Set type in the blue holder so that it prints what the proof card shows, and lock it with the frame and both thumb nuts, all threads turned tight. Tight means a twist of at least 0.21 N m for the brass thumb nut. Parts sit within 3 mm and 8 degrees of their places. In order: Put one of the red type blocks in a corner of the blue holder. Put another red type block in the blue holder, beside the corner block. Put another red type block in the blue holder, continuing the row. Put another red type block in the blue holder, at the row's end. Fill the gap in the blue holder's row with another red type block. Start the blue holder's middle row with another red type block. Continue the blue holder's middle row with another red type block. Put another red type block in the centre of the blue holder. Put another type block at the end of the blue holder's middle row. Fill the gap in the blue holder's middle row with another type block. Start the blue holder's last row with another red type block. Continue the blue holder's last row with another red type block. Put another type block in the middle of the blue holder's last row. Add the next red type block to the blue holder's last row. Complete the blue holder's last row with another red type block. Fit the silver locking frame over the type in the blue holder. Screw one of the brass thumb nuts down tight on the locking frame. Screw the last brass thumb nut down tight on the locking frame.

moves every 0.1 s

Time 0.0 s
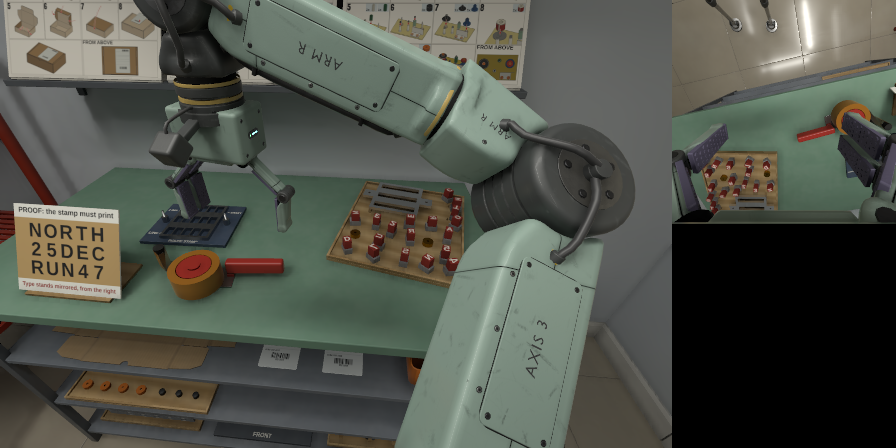C537 R465560334500600500405500531120e544537312 E518537

hold
R500497500
R500490500e500491500
R500484500e501483500
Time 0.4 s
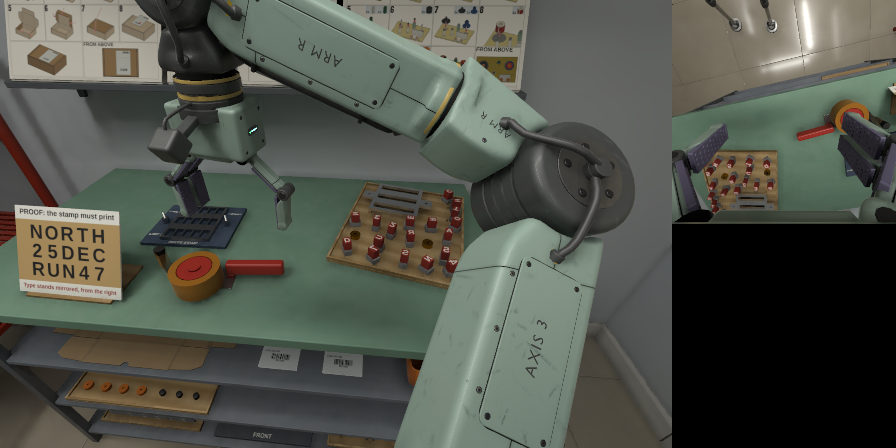C537 R465559334500600500405500531120e544537312 E518537

R500482500e501480500
R500486500e501485500
hold
hold
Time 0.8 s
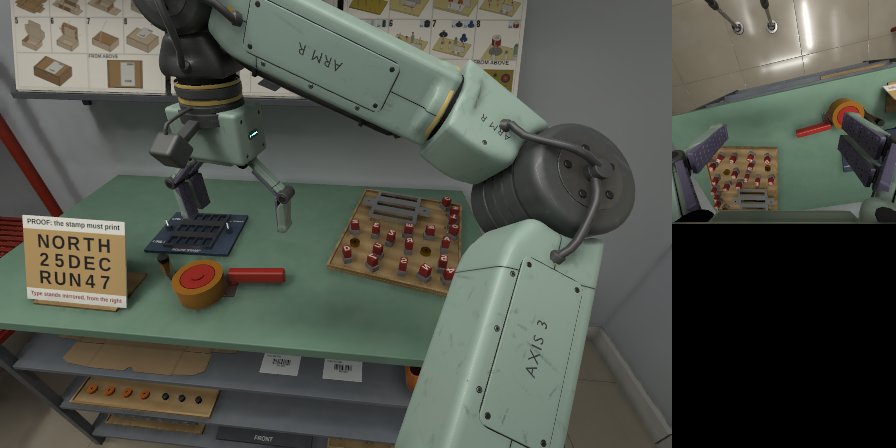C537 R465560334500600500405500531120e544536312 E518537

hold
hold
hold
B501500501
B507502504
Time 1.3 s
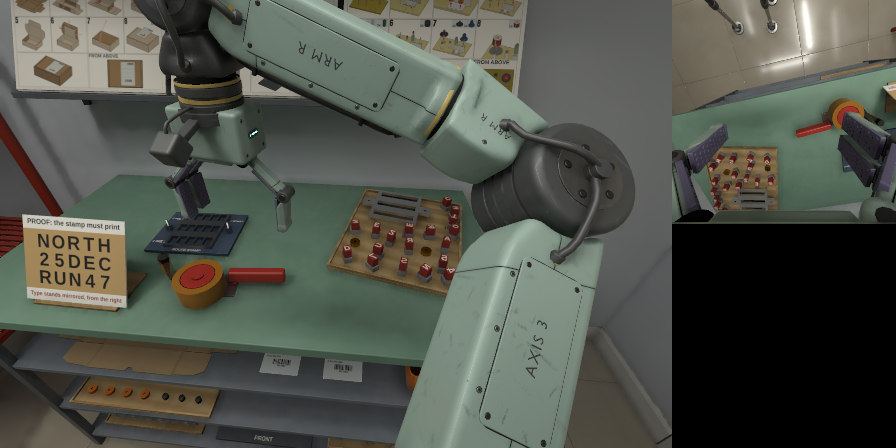C537 R465560335500600500405500531120e544537312 E518537

B519506509
B532511516
B543515523
B551518527
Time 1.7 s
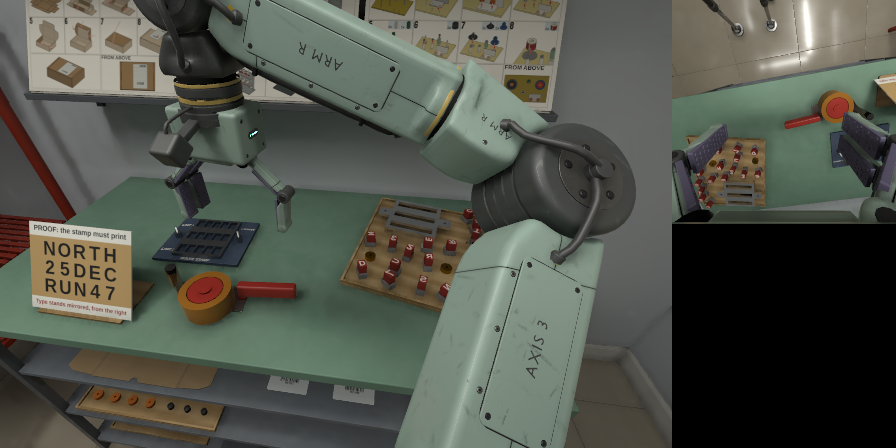C537 R465560335500600500405500531120e544537312 E518537

B557520530
B560522532
B560522532
B559521531
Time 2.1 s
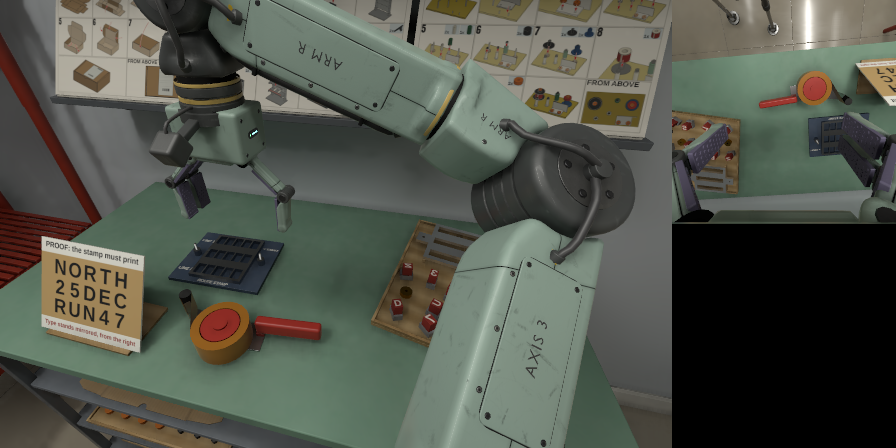C537 R465560335500600500405500531120e546537308 E518537

B554519528
B545516524
B535512519
B523508513
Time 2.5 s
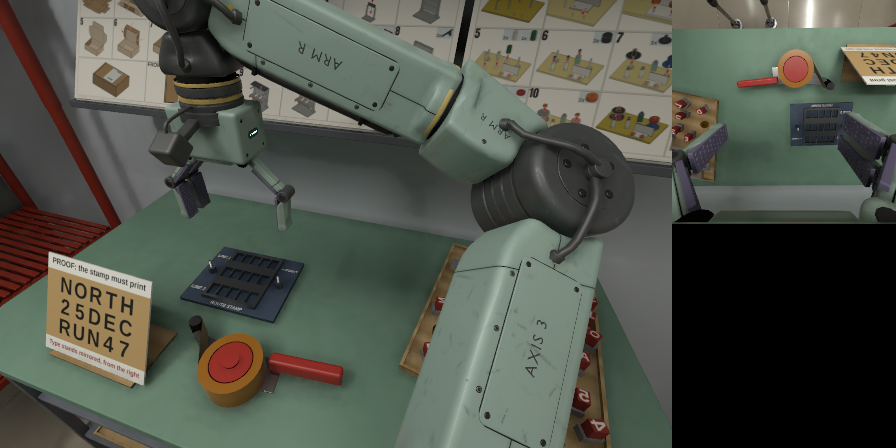C537 R465560334500600500405500531120e545536310 E518537

B511504506
hold
hold
hold
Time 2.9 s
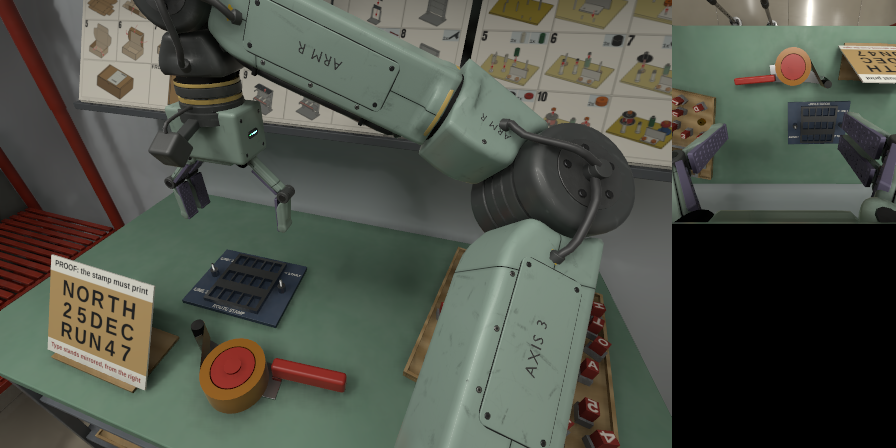C537 R465560335500600500405500531120e544537312 E518537

hold
hold
hold
hold
E494512
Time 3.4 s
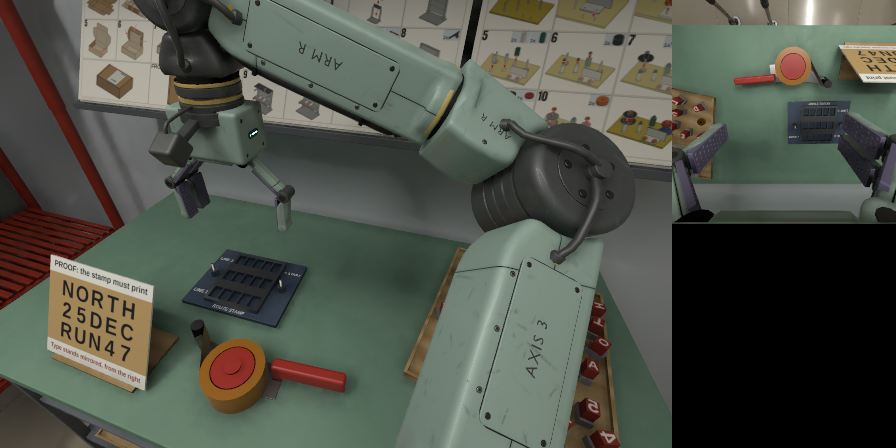C537 R465560334500600500405500531120e544536312 E518537

E484534
E475552
E475552
hold
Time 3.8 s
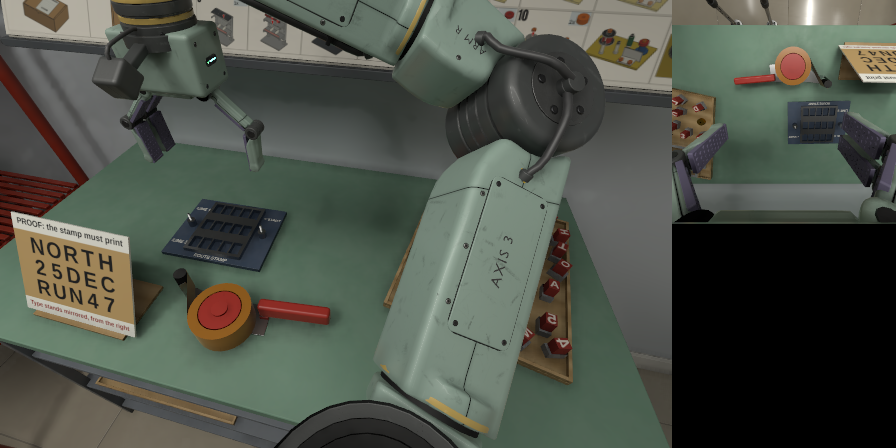C548 R456556333500600500403500522120e536533318 E513547

hold
hold
hold
hold
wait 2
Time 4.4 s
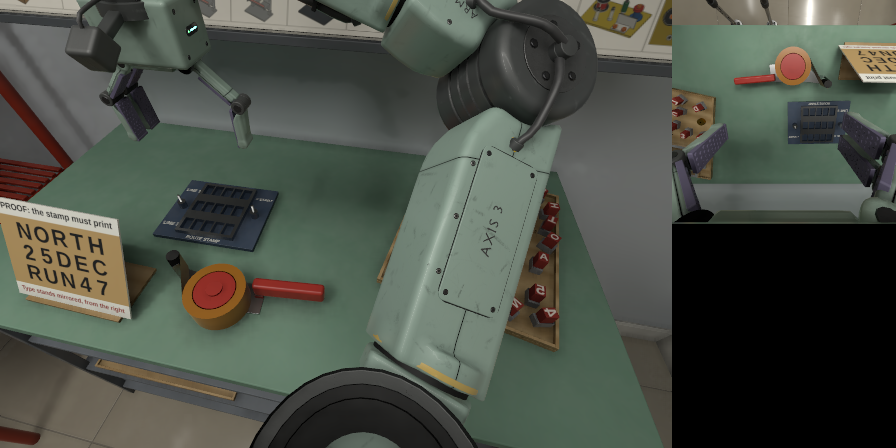C550 R454555333500600500402500521120e535532319 E512549

R510503500
R521506499500501500500
R535510499500502500500
R544512499500503500500
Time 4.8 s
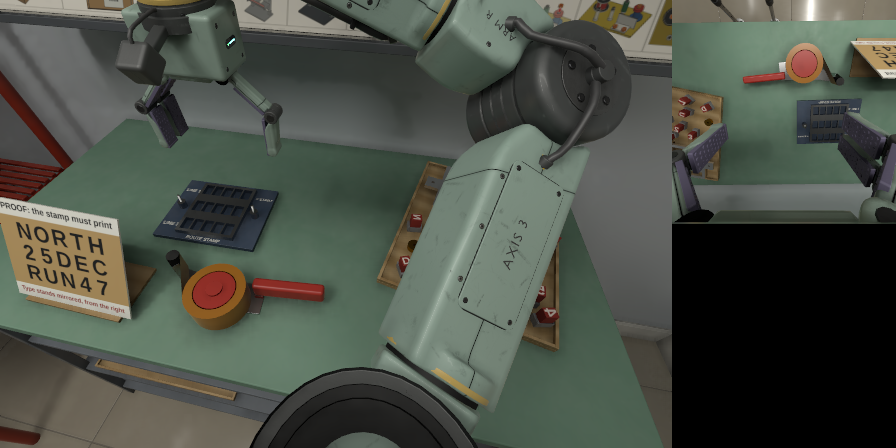C550 R465559332500600500403500522120e542535317 E512549

R552514499500504500500e547510472
R558516498500504500500e550509463
R560516497499504499500e549507455
R561517498499504499500e545508451
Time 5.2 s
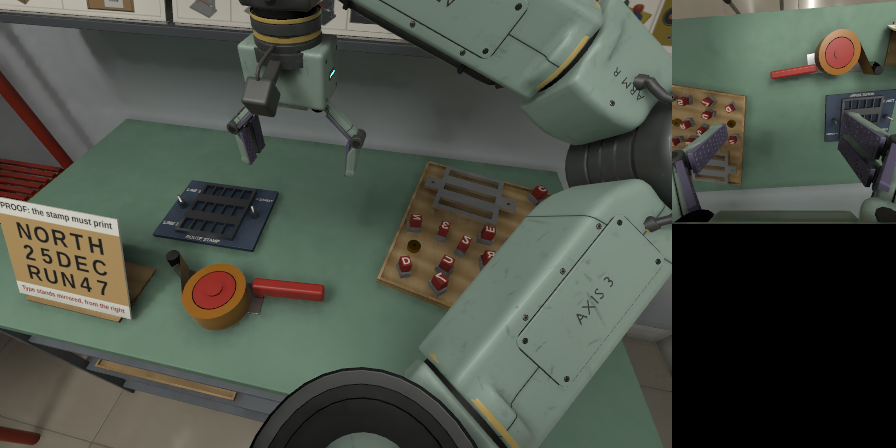C550 R489565331500600500404500528120e563540303 E512549

R561517498499504499500e540504446
R560517498500503500500e534504445
R561517498500503500500e529506445
R560517498500504499500e522503445
